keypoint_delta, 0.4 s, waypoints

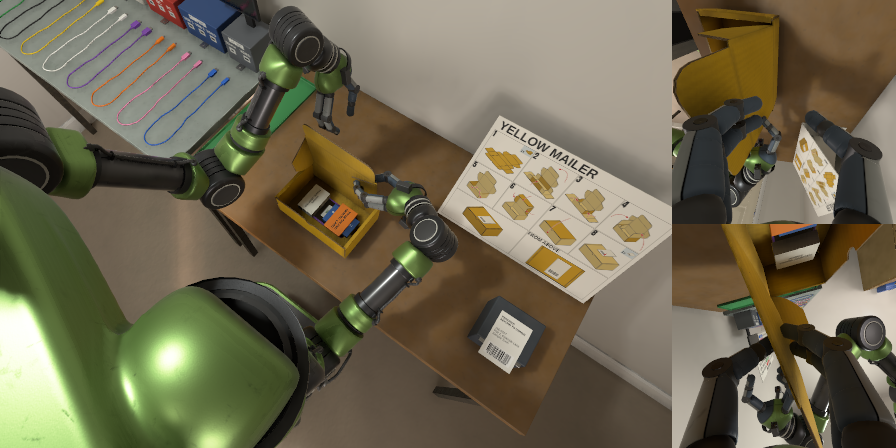R 51 788 420, -77 37 52, -60 -17 -78, 4, tips 0 -13 142, 12 4 145, -12 12 144. L 1 701 543, 14 96 -24, 63 10 77, 47, tips 0 32 145, 12 -32 146, -12 -32 147. Base. Camera 1757, -1 93 38, 100 2 0

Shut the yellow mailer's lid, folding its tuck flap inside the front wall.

R500507500497500496503502503t500515493i500486494m500487495 L560480415470503561465517553t500500500i500500500m500500500 B500500500
